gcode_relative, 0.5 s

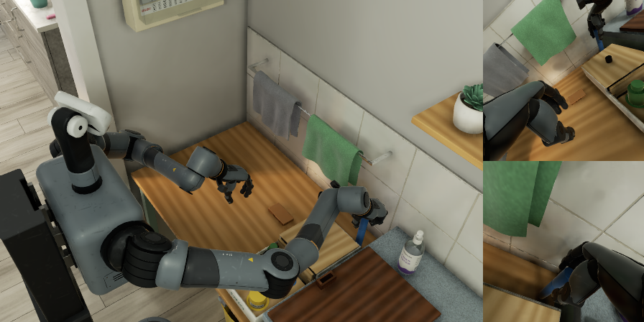R 772 -251 143, 0 11 -99, 99 -14 -1, 39, tips 17 19 124, 26 75 125, 6 75 124, -13 40 66. L 477 20 195, -1 -3 -100, -100 -4 1, 37, tips 17 -20 124, 26 -74 124, 6 -74 125, -13 -40 67. Base. Camera -88 -843 1354, 40 59 -70, 83 -56 0

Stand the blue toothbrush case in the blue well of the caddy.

T1 G91 G1 X0.0 Y0.0 Z0.0 A0.0 B0.0 C0.0 S22.1
T1 M100 (thumb) 0.1 6.6 0.1
T1 M100 (index) -1.9 -10.8 0.1
T1 M100 (middle) 0.0 -8.7 0.0
